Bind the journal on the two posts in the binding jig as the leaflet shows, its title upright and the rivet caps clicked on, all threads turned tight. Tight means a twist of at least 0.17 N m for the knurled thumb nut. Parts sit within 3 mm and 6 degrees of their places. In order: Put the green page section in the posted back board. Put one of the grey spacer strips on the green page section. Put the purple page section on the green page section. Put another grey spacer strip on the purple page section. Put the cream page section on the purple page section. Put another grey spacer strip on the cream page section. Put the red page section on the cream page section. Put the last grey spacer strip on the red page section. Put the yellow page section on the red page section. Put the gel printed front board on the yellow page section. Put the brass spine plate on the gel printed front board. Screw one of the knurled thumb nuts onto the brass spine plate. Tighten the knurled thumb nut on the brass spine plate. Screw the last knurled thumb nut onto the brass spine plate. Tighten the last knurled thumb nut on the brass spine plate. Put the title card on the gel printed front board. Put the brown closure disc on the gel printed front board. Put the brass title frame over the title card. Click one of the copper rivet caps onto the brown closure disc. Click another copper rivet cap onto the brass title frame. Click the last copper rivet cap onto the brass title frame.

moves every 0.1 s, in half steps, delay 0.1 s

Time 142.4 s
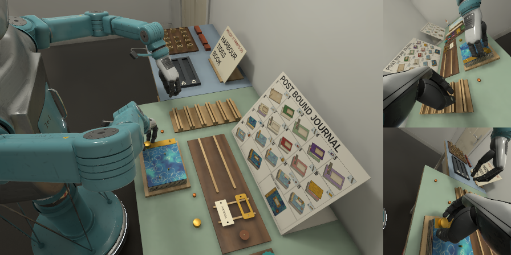C549 R463680393497599486522515596031t515524624i521570625m504569625e466589316 L482664443500600500433500574005t515463624i521443626m504443625e409625502

R504500502500440500500e501500503
R502500501500436500500e508550479
R498500499500432500500e510588469
R498500499500428500500e508596479
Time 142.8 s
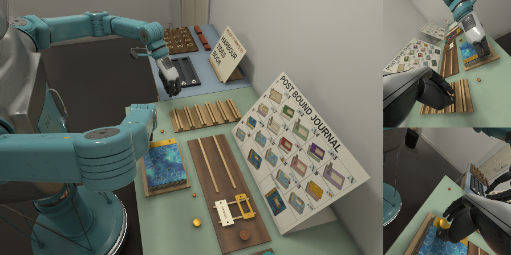C549 R464680393503599486477514596031t515524624i521570625m504569625e467597313 L482664443500600500433500574005t515463624i521443626m504443625e409625502

R498500499500420500500e505582503
R498500499500404500500
R499502497500388500500
R498502499500380500500e508520571
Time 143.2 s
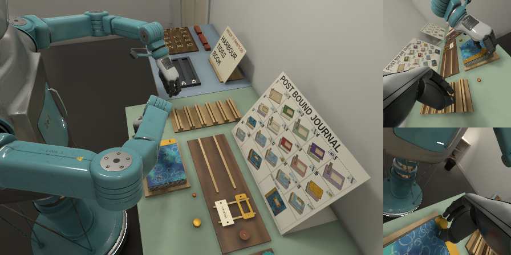C549 R464680393511599491422514560031t515524624i521570625m504569625e468611318 L482664443500600500433500574005t515463624i521443626m504443625e409625502

R498500499500378500500
R501500498498378499500e500502582
R501500498498378499500
R501500498499378497500e495490571
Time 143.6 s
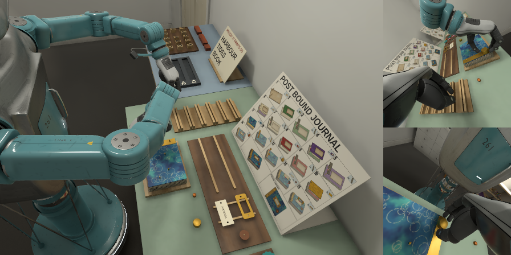C549 R464680393513599503403513478031t515524624i521570625m504569625e468612334 L482664443500600500433500574005t515463624i521443626m504443625e409625502

R501502498499378497500t500504500i500496500m500495500
R504504497499380497500t500505500e493482552
R503504499499398497500t500505500i500496500m500495500
R503500499501442498500t500504500i500496500m500495500
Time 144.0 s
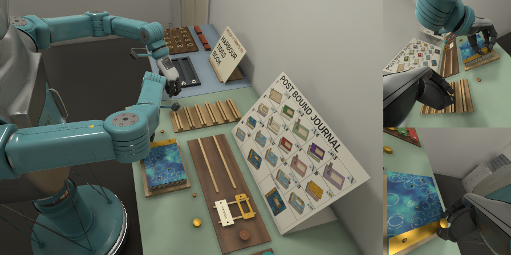C549 R464680393507599512451514414023t515527624i521566625m504565625e467610344 L482664443500600500433500574005t515463624i521443626m504443625e409625502

R502500501500482500500t500504500i500496500m500495500
Rt500499500i500496500m500495500
R500502500498522499500t500501500i500499500m500499500
R499502502501566498500t500505499i500497499m501498499
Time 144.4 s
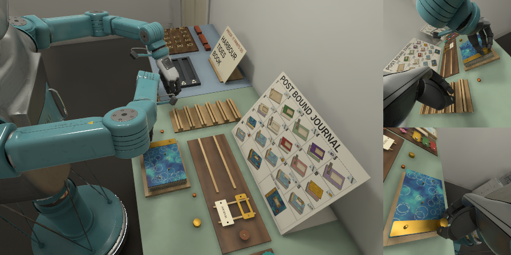C549 R464680393506599512454513412020t515527625i521564626m504561626e467610344 L482664443500600500433500574005t515463624i521443626m504443625e409625502

R499502502501604498500t501511497i500496498m501498498e506512465
R499500502500618500500t501512497i499494498m501497498
R499500502500620500500i499494498e507506444
R499500502500622500500t502510497
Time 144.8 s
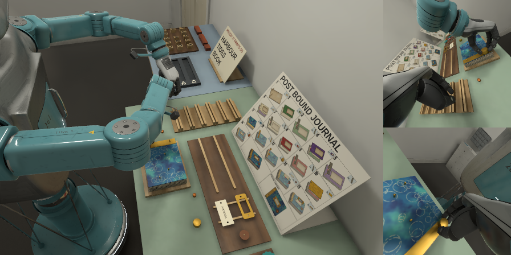C549 R464680393514599503405514472018t515530624i521564625m504562625e468612335 L482664443500600500433500574005t515463624i521443626m504443625e409625502

R501500503502622501500e503500424
R501500503502620501500
R502498501500620500500e495486422
R502500501500618500500
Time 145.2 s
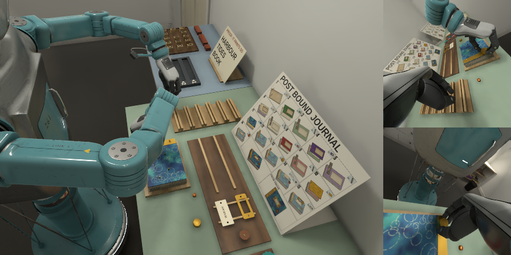C549 R464680393512599491418515556018t515530624i521564625m504562625e469611319 L482664443500600500433500574005t515463624i521443626m504443625e409625502

R502500501503612499500e491466440
R502498501503598499500e492450461
R502498501502586501500
R502500501500580500500
